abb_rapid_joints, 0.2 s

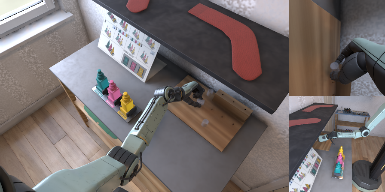R joints -28 24 65 -43 -45 -8, 756 205 28, 47 -58 -66, 79 62 1, 11, tips 20 35 149, 20 79 151, 8 52 90, -13 48 80. Torso joints 694. Base. Camera 237 -91 888, 30 46 -83, 83 -56 -1
MoveAbsJ [-27.8,24.2,65.4,-42.9,-44.8,-8.4], vmax, fine, tool0;
g_MoveTo 11.0;
Set_thumb [19.5,35.5,149.1];
Set_index [20.5,79.0,150.5];
Set_middle [8.4,52.2,89.6];
Set_ring [-13.4,48.3,79.5];
Set_torso [694.1];
Set_base [0.0,0.0,0.0];

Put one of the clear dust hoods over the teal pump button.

g_MoveTo 0.0;
Set_thumb [19.5,39.4,147.1];
Set_index [20.3,75.8,148.8];
Set_middle [8.4,52.2,85.7];
Set_ring [-13.4,48.3,76.0];
